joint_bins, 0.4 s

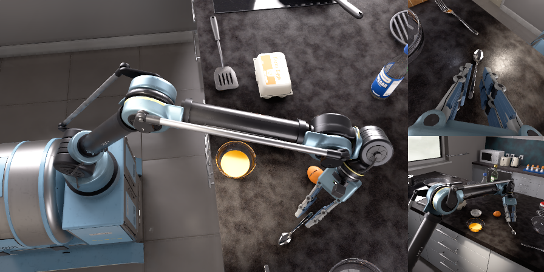R joints 15 37 96 -35 113 -56, 941 -317 971, -53 -41 -74, -58 81 -4, 25. Camera 650 -552 1980, 3 44 -90, 100 -9 -2

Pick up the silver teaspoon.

129 128 131 128 127 127 52
